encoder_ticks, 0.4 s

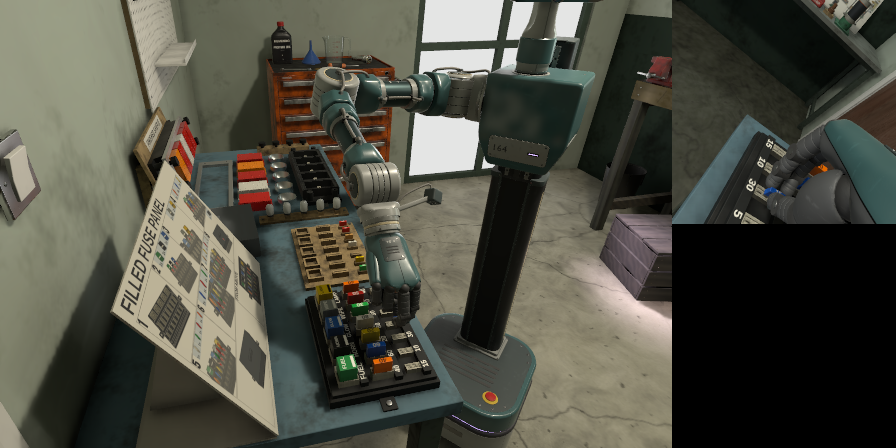R joints 98 32 -109 86 95 -35 4, 632 2 74, 4 5 -100, 65 76 7, 0, tips 15 39 124, 24 54 125, 6 55 125, -10 42 56, -22 41 51. Torso joints 642. Camera 1115 226 556, -70 -51 -51, -59 81 0
3164,2411,809,3028,3128,1650,2099,0,15,39,124,24,54,125,6,55,125,-10,42,56,-22,41,51,642

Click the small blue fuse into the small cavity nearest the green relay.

3122,2282,836,2854,3172,1639,2044,0,17,52,119,22,46,122,5,49,123,-11,43,55,-22,42,51,643
